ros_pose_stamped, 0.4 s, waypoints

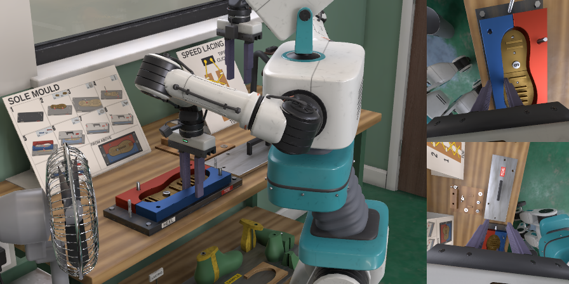R 299 -320 285, 0 0 -100, -91 41 0, 51. L 360 -40 46, 0 0 -100, 91 -42 0, 35. Base. Camera -152 1599 887, 25 -89 -38, -97 -26 -1
right_pose: {position: {x: 0.2990, y: -0.3203, z: 0.2846}, orientation: {x: -0.541, y: 0.841, z: -0.001, w: 0.001}}
right_gripper: {position: 0.0510}
left_pose: {position: {x: 0.3601, y: -0.0404, z: 0.0459}, orientation: {x: 0.844, y: 0.536, z: -0.001, w: 0.001}}
left_gripper: {position: 0.0346}
base: {forward: 0.0000, left: 0.0000, turn_left: 0.000}

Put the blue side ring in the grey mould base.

right_pose: {position: {x: 0.2993, y: -0.3204, z: 0.2845}, orientation: {x: -0.541, y: 0.841, z: 0.000, w: 0.001}}
left_pose: {position: {x: 0.3602, y: -0.0405, z: 0.0454}, orientation: {x: 0.844, y: 0.537, z: -0.003, w: 0.000}}
left_gripper: {position: 0.0496}
base: {forward: -0.0002, left: 0.0000, turn_left: 0.000}
